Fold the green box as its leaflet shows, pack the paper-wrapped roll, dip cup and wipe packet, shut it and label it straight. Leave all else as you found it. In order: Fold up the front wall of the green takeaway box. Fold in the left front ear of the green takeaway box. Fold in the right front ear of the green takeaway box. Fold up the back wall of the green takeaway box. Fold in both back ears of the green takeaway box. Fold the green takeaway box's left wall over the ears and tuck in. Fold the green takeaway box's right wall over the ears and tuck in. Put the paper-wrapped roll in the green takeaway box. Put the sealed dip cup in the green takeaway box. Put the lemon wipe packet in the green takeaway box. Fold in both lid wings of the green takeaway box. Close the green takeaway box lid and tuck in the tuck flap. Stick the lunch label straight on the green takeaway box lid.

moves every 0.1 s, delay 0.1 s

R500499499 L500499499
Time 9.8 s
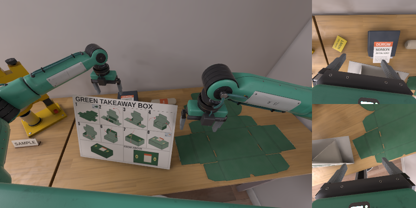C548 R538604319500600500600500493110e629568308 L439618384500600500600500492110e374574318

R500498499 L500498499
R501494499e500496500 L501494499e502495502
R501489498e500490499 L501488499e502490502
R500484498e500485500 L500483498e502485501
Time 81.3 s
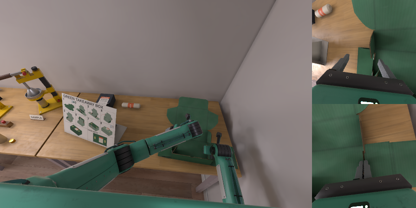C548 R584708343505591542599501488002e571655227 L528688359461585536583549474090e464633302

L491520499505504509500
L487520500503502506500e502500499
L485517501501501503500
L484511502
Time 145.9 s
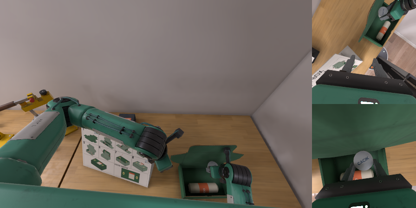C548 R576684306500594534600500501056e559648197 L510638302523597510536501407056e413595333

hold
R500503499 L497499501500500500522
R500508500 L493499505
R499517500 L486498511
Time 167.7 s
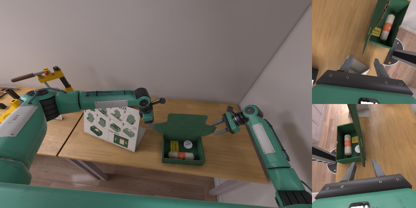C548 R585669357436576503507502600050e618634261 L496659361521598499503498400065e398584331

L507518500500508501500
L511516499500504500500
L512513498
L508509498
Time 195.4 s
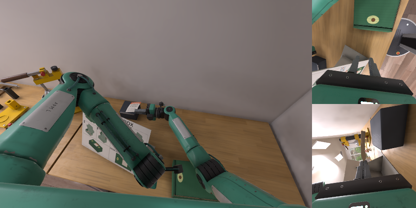C548 R466655383402511518510599498000e556640287 L498651296504597525483526405020e430574341

R543497486e532507487
R548497484500499500500
R551497482
R549496480500498501500
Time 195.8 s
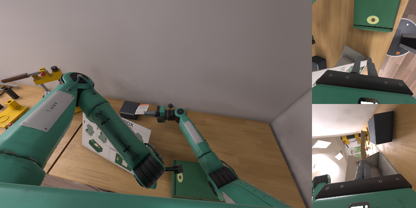C548 R483655378402511517511599498000e569644280 L498652296504597525483526405020e429574342

R547496479
R546496477
R545496474500498500500
R544495471
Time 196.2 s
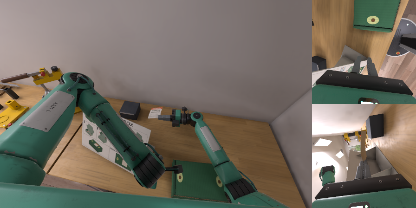C548 R504654369402510515510599498000e583646270 L498652296504597525483526405020e429574342

R543495471500498501500
R543496470
R542496470
R541496468501498500500
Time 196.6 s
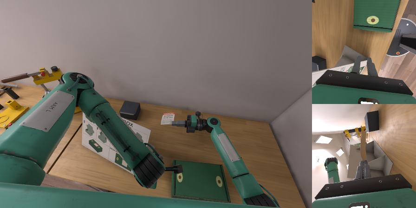C548 R523653357401510513510600498000e596647258 L498652296504597525483526405020e429574342

R538496465
R536496462500498501500
R533496460500498501500
R531496459500498500500
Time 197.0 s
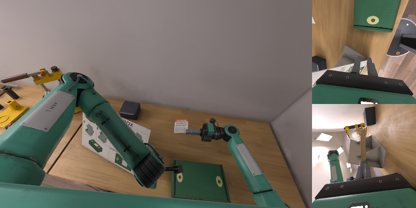C548 R541652342401510511510600499000e607644243 L498652296504597525483526405020e429574342

R531497457500498500500 L501500499
R529497457500498501500e522486463 L505500499499500500500
R525498455500498501500 L514500500497499500500
R520499454500498500500 L523501501495498501500
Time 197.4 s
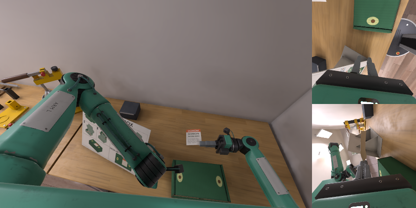C548 R555651324401509509509600499000e617639226 L499652297504597525483525405020e430575342

R514501451500498500500 L534502501493498501500
R508503449500498501500 L543503501491498501500
R503507448500498501500 L548503501491497501500
R499510451 L548502502491497500500e532506497
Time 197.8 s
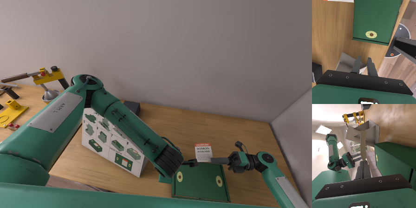C548 R562651304401509508509600499000e621632207 L513653297502599515485515402020e439577342

R496512457 L542502502491498500500
R494512464500499500500 L533501501493498500500
R494510475 L521501500496499500500
R495508485 L511500500498499500500
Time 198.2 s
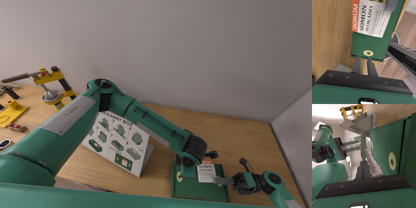C547 R561657285401509507509600499000e618626192 L531654299500600502489502401020e451580340

R497504493 L504500500
hold
hold
hold
